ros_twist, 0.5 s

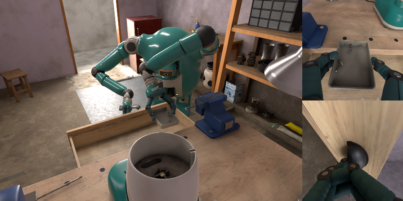R 435 -167 34, 91 29 -29, 28 9 96, 0, tips 0 4 137, 12 -31 60, -12 -31 60. L 563 91 219, 54 50 -67, 69 -73 1, 81, tips 0 52 145, 12 -43 147, -12 -50 147. Camera 1330 284 737, -83 -27 -49, -30 95 -3

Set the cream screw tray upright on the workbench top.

right_twist: {linear: {x: -0.002, y: -0.001, z: 0.000}, angular: {x: 0.00, y: 0.00, z: 0.00}}
right_gripper: {position: 0.000}
right_thumb: {thumb_x: 0.000, thumb_y: 0.000, thumb_z: 0.000}
right_index: {index_x: 0.000, index_y: -0.002, index_z: 0.000}
right_middle: {middle_x: 0.000, middle_y: -0.006, middle_z: 0.002}
left_twist: {linear: {x: 0.181, y: 0.068, z: 0.009}, angular: {x: 0.00, y: 0.00, z: -0.11}}
left_gripper: {position: 0.067}
left_thumb: {thumb_x: 0.000, thumb_y: 0.000, thumb_z: 0.000}
left_index: {index_x: 0.000, index_y: 0.000, index_z: 0.000}
left_middle: {middle_x: 0.000, middle_y: 0.000, middle_z: 0.000}
